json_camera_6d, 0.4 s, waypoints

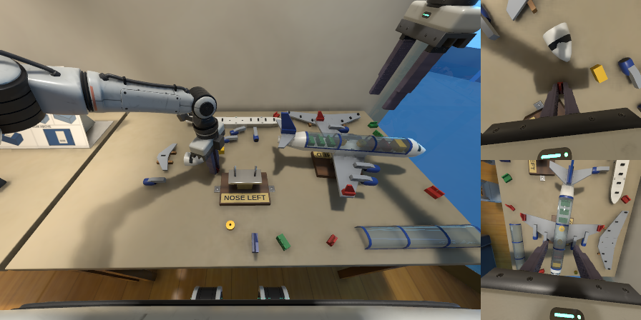R 357 -159 400, -1 66 75, 11 -75 65, 65. L -94 31 585, 1 66 75, 37 -70 61, 13. Base. Head 0 49. Camera 475, 0 -66 -75
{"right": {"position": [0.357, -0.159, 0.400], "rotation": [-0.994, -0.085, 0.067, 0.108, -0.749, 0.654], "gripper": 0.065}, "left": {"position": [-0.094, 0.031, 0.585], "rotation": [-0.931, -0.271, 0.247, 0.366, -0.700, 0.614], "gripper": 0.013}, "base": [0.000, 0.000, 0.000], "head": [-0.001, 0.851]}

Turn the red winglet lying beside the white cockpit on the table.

{"right": {"position": [0.357, -0.159, 0.400], "rotation": [-0.994, -0.085, 0.067, 0.108, -0.749, 0.654], "gripper": 0.065}, "left": {"position": [-0.096, 0.020, 0.574], "rotation": [-0.885, -0.346, 0.312, 0.466, -0.665, 0.583], "gripper": 0.000}, "base": [0.000, 0.000, 0.000], "head": [-0.002, 0.851]}
